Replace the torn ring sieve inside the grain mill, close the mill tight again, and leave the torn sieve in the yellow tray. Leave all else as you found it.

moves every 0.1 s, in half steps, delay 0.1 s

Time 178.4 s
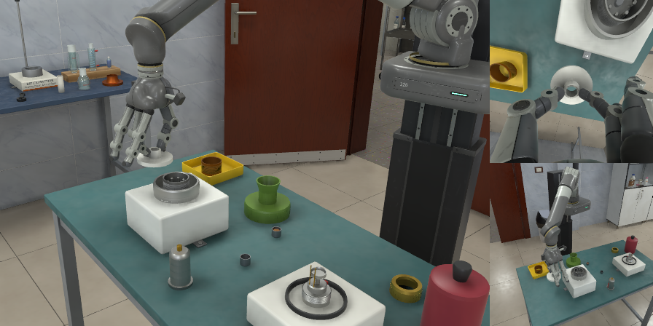C524 R445620548499600500440499420025t500475676i530605672m500523678r470595676e530502545

R538442423501448498500
R542462418501444498500
R543480416501442498500
R538494423501448498500
R535504430500454500500
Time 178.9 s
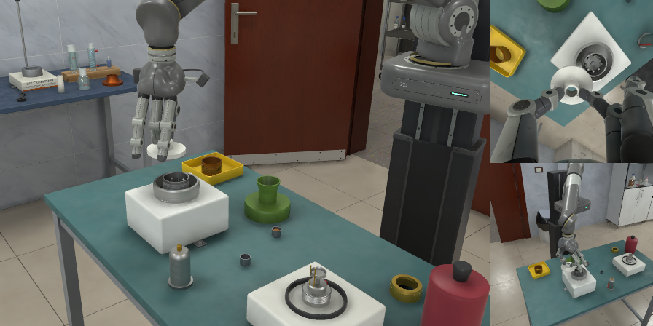C524 R456608527500600500487500401025t500475676i530605672m500523678r470595676e539488540

R529510445500462500500
R523510455498470499500e508500481
R514510471498480499500e503504486
R509510482500488500500e500504494
R506506491500494500500
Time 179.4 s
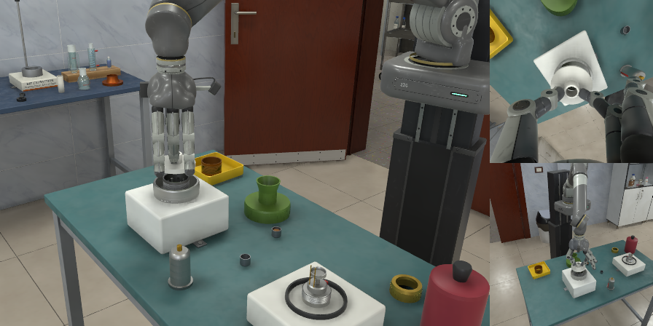C524 R462611515500600500517500401025t500475676i530605672m500523678r470595676e542487535

hold
hold
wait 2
R498508499
R496516498
R498520499
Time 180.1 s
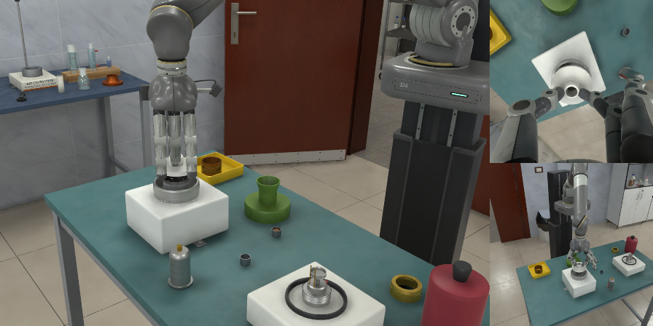C524 R463612514500600500518500402025t500475676i530605672m500523678r470595676e542488535

R500518500
R502516501
R500512500
R500510500
R500506500
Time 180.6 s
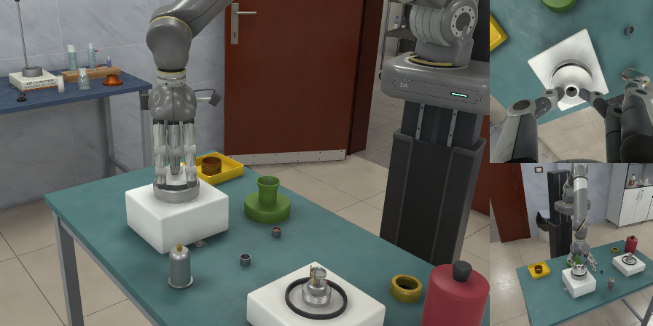C524 R462617514500600500518500402025t500475676i530605672m500523678r470595676e540490535

hold
hold
R500500500
hold
hold
Rt500506499i500501499m500490497r500499500
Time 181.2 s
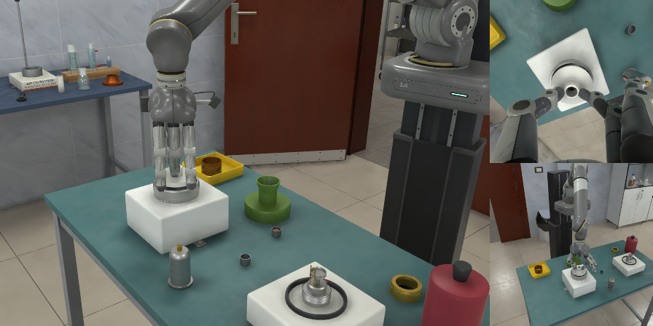C524 R462618514500600500518500402025t500475676i530606672m500523678r470595676e540491535

Rt500492504i500497501m500505502r500498500
Rt500461508i500492504m500526507r500497501
Rt500443503i500495502m500551505r500497501
Rt500443497i500493502m500552500
Rt500461492i500497500
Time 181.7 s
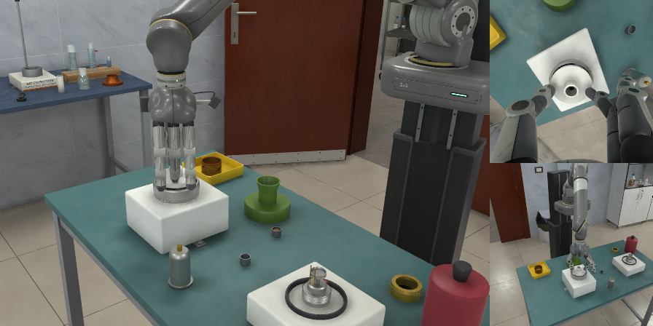C524 R462618514500600500518500402078t500446684i530593679m500547685r470592677e540491535

Ri500500498m500523494
Rm500514496
Ri500498499m500509497
R500494500i500503498
R502484501
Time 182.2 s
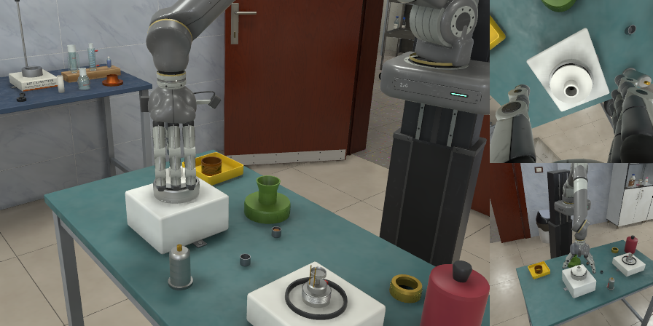C524 R462618514500600500518500402152t500408677i530588679m500589679r470591677e540491535

R506474502500498500500t500501500i500502499m500499500r500498501
R513466505500492500500t500505502i500499500m500497501r500496502
R530474512500484500500t500504500i500496500m500495500r500494501
R552492521500472500500t500503499i500496499r500496500
R570508531501462498500m500497499r500497499
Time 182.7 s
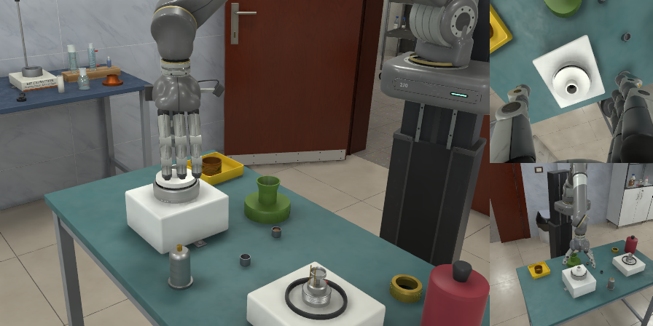C524 R466612515499600499524500403152t500411677i530588679m500587679r470588679e544485537

R583516536501456498500t500502499i500497499m500498499r500497499
R589522536500452500500t500503500i500496500m500496500r500496500
R589526536500452500500t500504500i500496500m500496500r500496500
R589528536501454498500t500504500i500496500m500495500r500496500
R586530537501454498500m500497500
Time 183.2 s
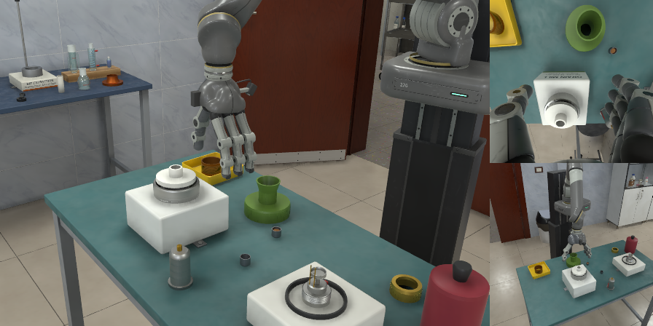C524 R491617525499600499566500425141t500416676i530581678m500580678r470580678e552472547

R581530535500456500500t500503500
R572526529500462500500t500500501
R561524525501468498500t500504501i500497500m500497500r500498500
R548522520501474498500t500500499i500499500m500499500r500500499
R533518514501482498500t500505500i500498500m500498500r500498500
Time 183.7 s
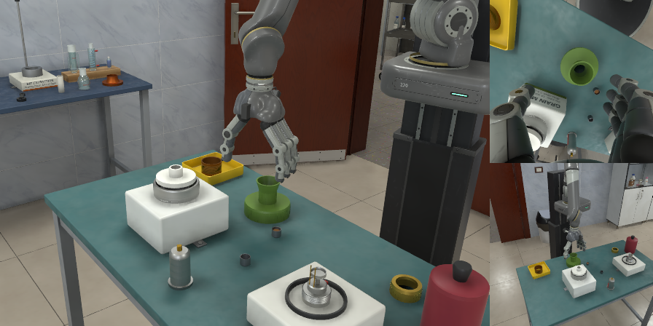C524 R509624533499600499588500452136t500418677i530578678m500578678r470578678e555469552

R522512509500490500500t500500499i500501500m500502500r500501500
R511508505500494500500
hold
hold
R500500500
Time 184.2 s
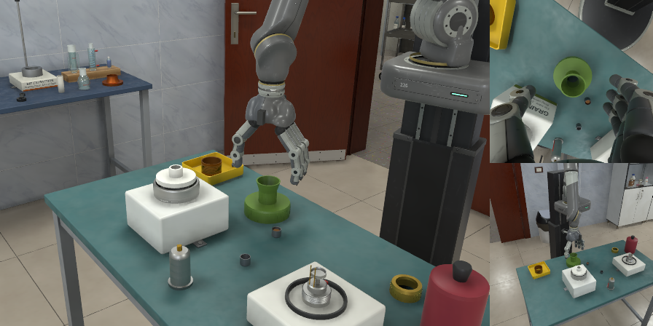C524 R515627536500600500592500462134t500420676i530577678m500578678r470578678e554469553

hold
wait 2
R503510499t500502500r500499500
R503524499t500508502i500497501m500496501r500496501
R501542498t500504500i500496500m500496500r500495500
R501556498
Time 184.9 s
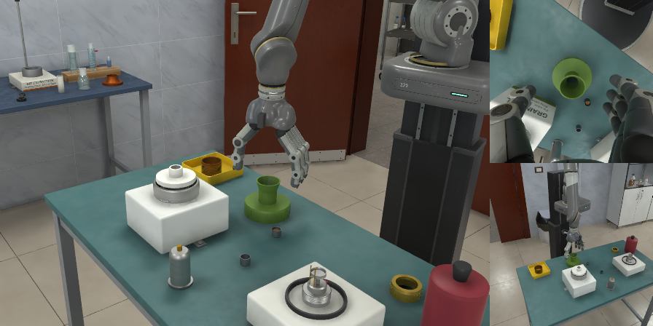C524 R515630535500600500592500462132t500422676i530577678m500578678r470577678e552471552

R501562498i500497499m500497499
R500562500t500507501i500497501m500496501r500497501
R500554500t500500499i500499500m500499500r500500499
R500542500t500505500i500497500m500497500r500496500
R500528500t500511501i500493500m500493500r500493500
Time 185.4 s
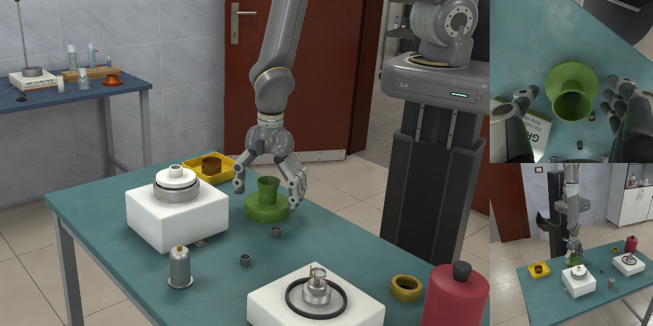C524 R515646535500600500592500462121t500428677i530572679m500572679r470572679e542483548

R500520500t500498499i500502499m500501499r500502500
R500512500t500495499
R502508501
Ri500502500
Rm500501500
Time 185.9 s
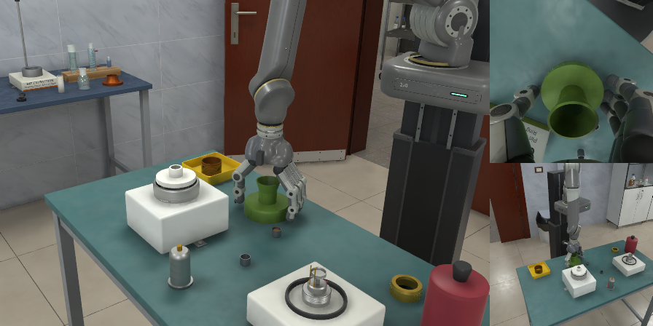C524 R515652535500600500592500461122t500427676i530572678m500572678r470572678e539487546

Rt500506500i500495500m500495500r500496500
Rt500513500i500488500m500487500r500488500
Rt500512500i500488500m500487500
Ri500488500m500496500r500488500
Rt500494500i500488500m500501500r500488500
Rt500499501i500498500m500496501r500499500
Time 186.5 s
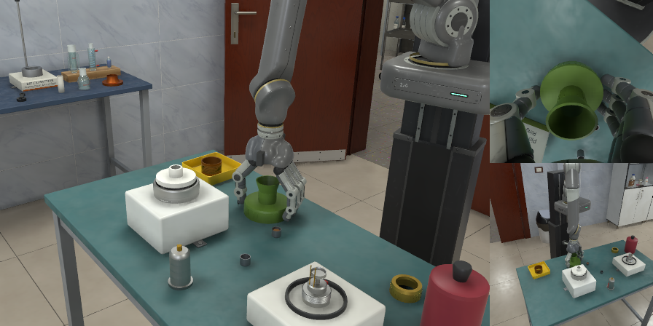C524 R515652535500600500592500462108t500434676i530561678m500565677r470561678e539487546

Rt500513501i500495500m500489501r500496500
Rt500529500i500492500m500484501r500493500
Rt500532499i500489500m500483500r500487500
Rt500533497i500483499m500477499r500482499
Rm500476499
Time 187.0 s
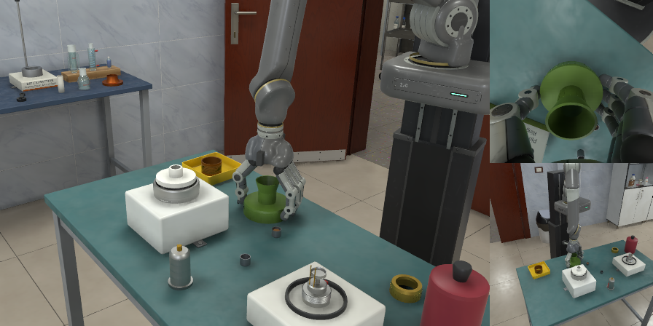C524 R515652535500600500592500462106t500435676i530557678m500564678r470557678e539487546

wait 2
R500488500
R498472499
R498450499e530460506
R494430498
R485414494500498500500
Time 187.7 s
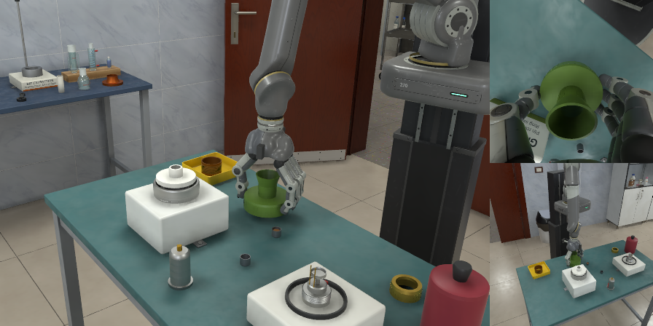C524 R515643535500600500592500462106t500435676i530556678m500564678r470556678e545479548

R478406491500494500500
R465406486501492498500
R452410480501492498500
R437420474500490500500
R428430471500486500500
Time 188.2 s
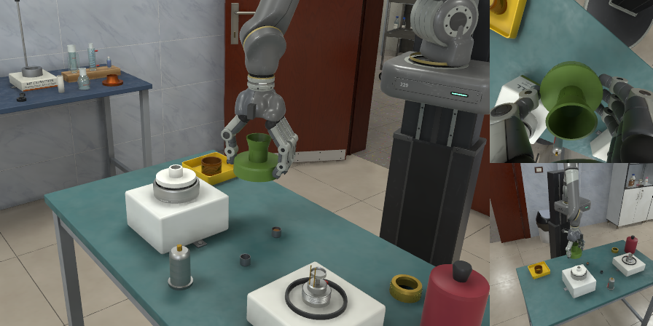C524 R507621532500600500594500467106t500435676i530556678m500564678r470556678e555468554

R418444469501484498500
R411458464500484500500
R407472462500484500500
R407482462500482500500e456542480
R413494464499484502500
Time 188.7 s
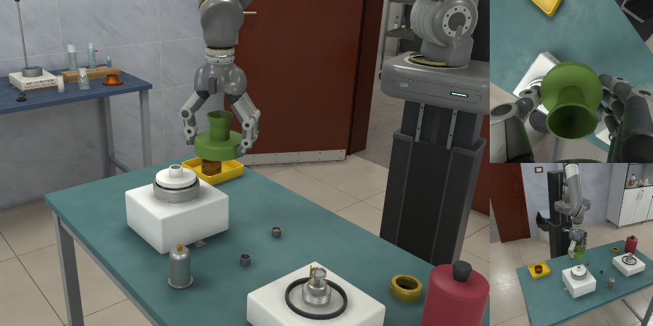C524 R484606523500600500598500481106t500435676i530556678m500564678r470556678e551471554

R424504469499486502500
R441512476499488502500
R454516481499492502500
R473518487499496502500
R485514494
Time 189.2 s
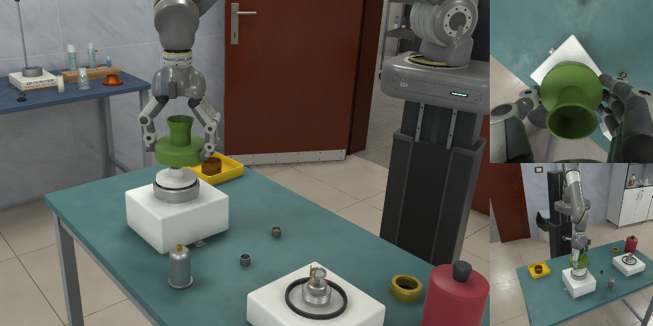C524 R464608514501600500600499494106t500435676i530556678m500564678r470556678e539486549

R494506498499498502500
hold
R502500501
hold
hold
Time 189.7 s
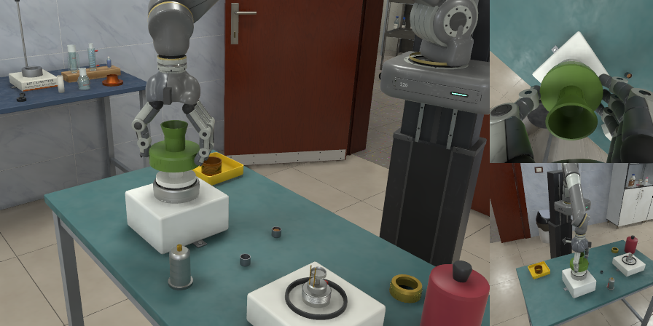C524 R463610514500600500600500495106t500435676i530556678m500564678r470556678e538486549

hold
R500510500
R501522498
R501534498
R500538500
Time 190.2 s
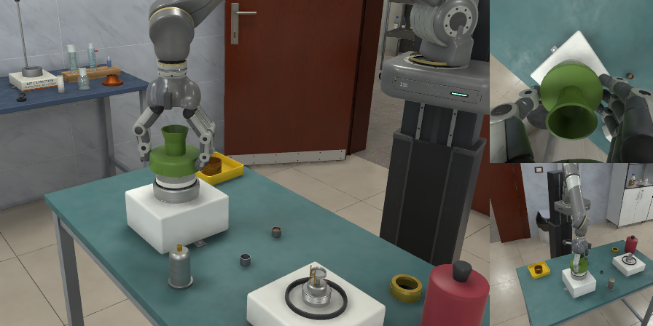C524 R463613514500600499600500495106t500435676i530556678m500564678r470556678e537488548

R500534500
R500524500
R500518500
R502514501
R500510500
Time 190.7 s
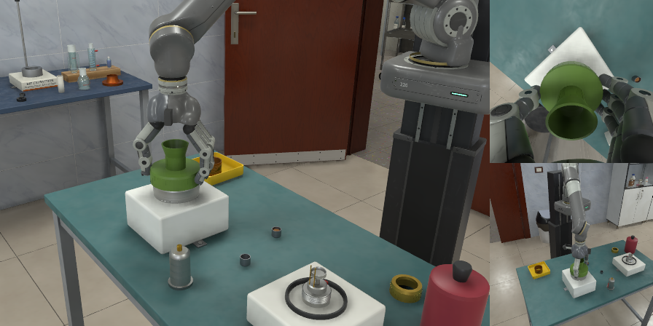C524 R463622514500600500600500495106t500435676i530556678m500564678r470556678e534493548

R500508500
hold
hold
hold
R500498500501518503500
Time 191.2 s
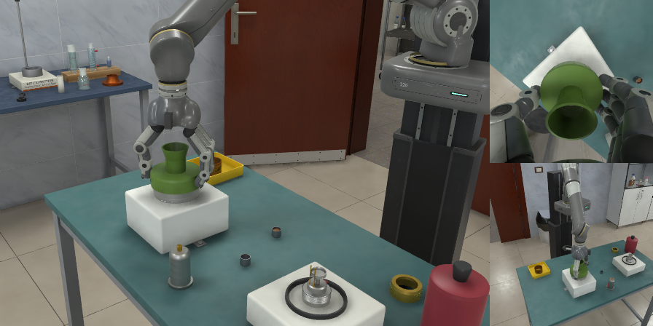C524 R463623514500600499600500495106t500435676i530556678m500564678r470556678e534493548

R500500500501540503500
R500500500500562500500
R500500500500578500500
R499500497501590503500
R499500497501598503500
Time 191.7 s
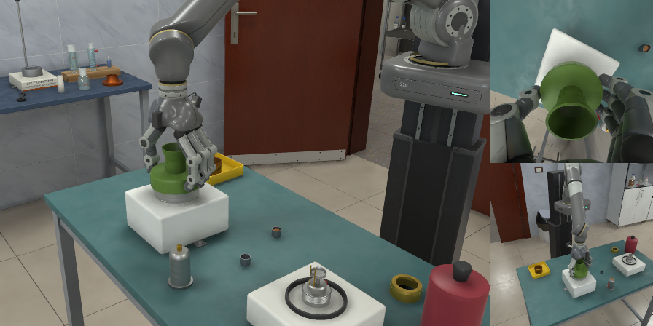C524 R463623514500600500583500445106t500435676i530556678m500564678r470556678e535493544

R498500499499600502500
R498500499500600500500
R498500499500602500500e513506458
R498500499500602500500
R498500499500600500500
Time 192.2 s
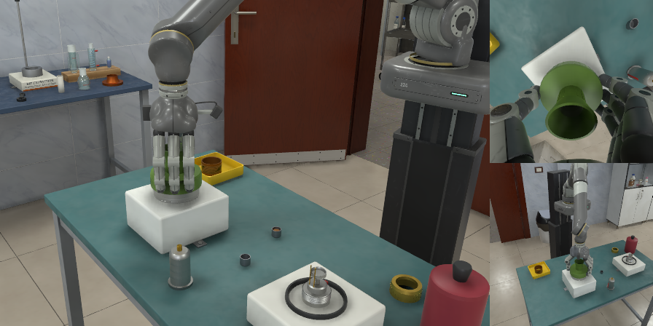C524 R463623514500600499490499400106t500434676i530556678m500563678r470556678e539493532

R498500499500600500500
R498500499500600500500
R498500499500600500500
R498500499500600500500
R497500501500602500500
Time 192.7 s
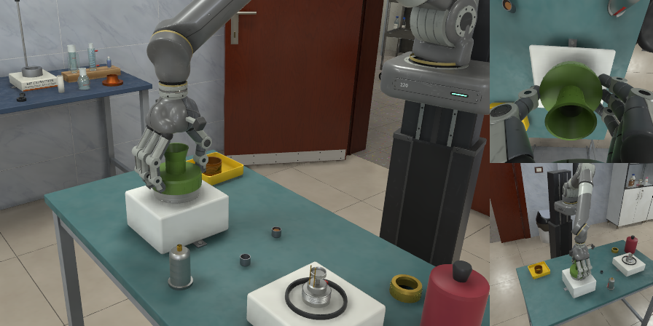C524 R463623514500600500417500444106t500434676i530556678m500563678r470556678e542495524

R499500502500602500500
R500500500500600500500e515520459
R500500500500600500500
R500500500500600500500
R500500500499600502500
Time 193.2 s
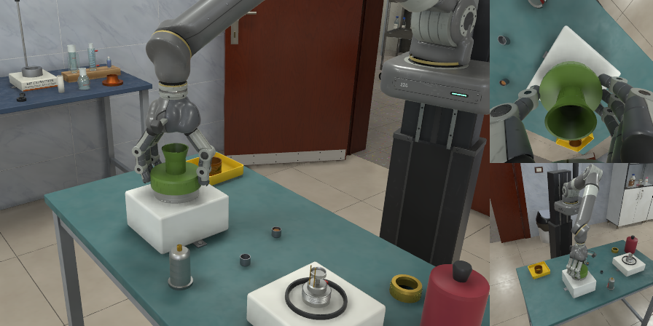C524 R463624514500600500412500547106t500434676i530556678m500563678r470555678e546501512

R500500500499600502500
R500500500498602499500
R500500500500602500500
R500500500500600500500e513536464
R500500500497600501500
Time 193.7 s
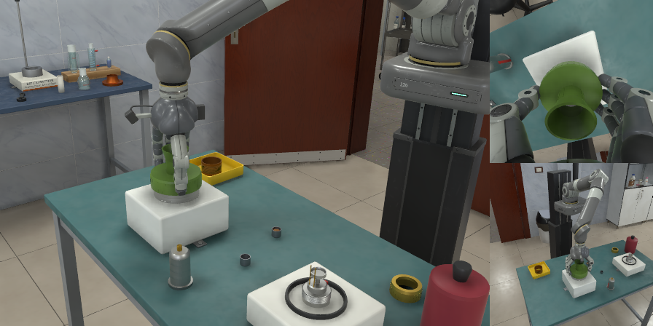C524 R463624514500600500481500598106t500434676i530556678m500563678r470556678e550507505

R500500500499600502500
R500500500500600500500
R500500500498600499500
R500500500497602501500
R500500500499602502500
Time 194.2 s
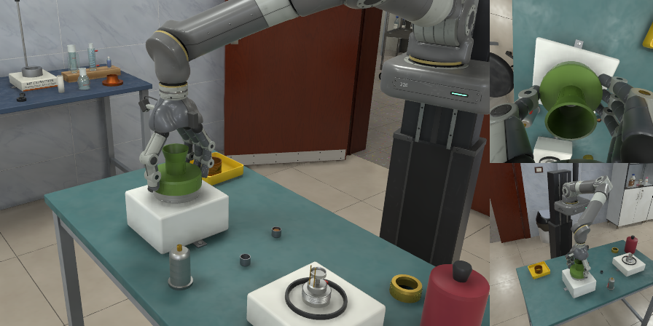C524 R463624514500600500577500563106t500434676i530556678m500563678r470556678e554518495

R498500499499600502500e509544478
R498500499499592502500
R498500499499584502500
R498500499499566502500
R498500499499546502500t500525500i500488500m500483500r500488500
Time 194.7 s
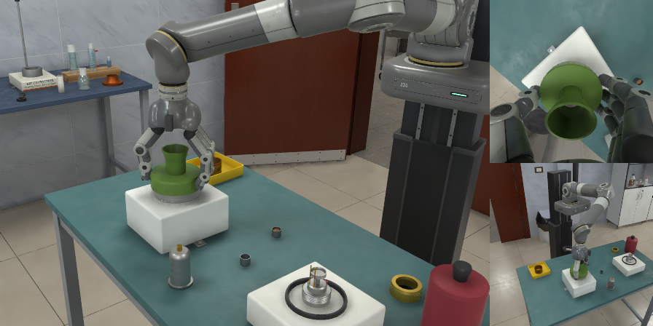C524 R463624514500600500599500490106t500434676i530556678m500563678r470556678e555527491

R498500499499524502500t500508500i500496500m500494500r500496500
Rt500499500i500501500m500501500r500501500
R500500500500500500500t500498500i500502500m500502500r500502500
Rt500497500i500503500m500503500r500503500
Rt500496500i500504500m500503500r500504500
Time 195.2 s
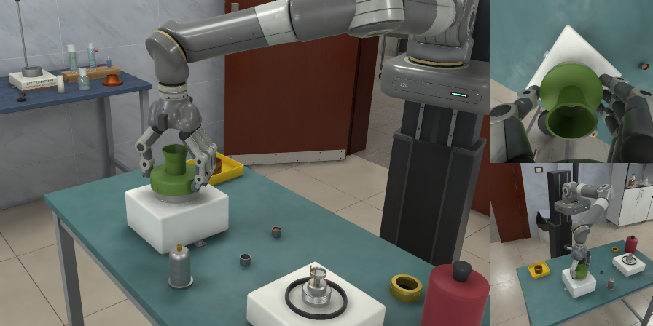C524 R463624514500600500597500474111t500432675i530558678m500566678r470558678e556529491

Rt500490500i500515500m500511500r500515500
Rt500494500i500513500m500508500r500513500
Rt500497500i500509500m500503500r500509500
Ri500502500m500498500
Rt500501500m500497500
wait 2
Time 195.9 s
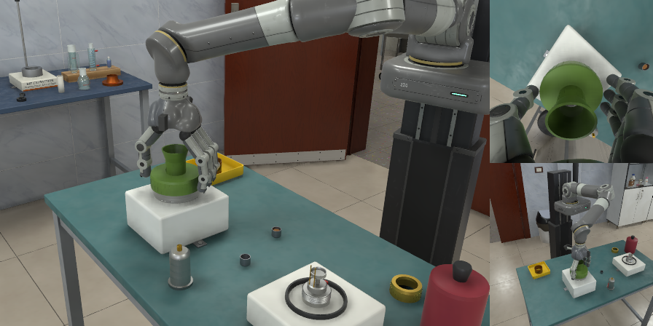C524 R463624514500600500597500474122t500426676i530572678m500572678r470572678e556529491

R500500500
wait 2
R500500500500474500500
R500500500500444500500
R499500502499418502500
R499500502500400500500e494466515
R500498500502394501500
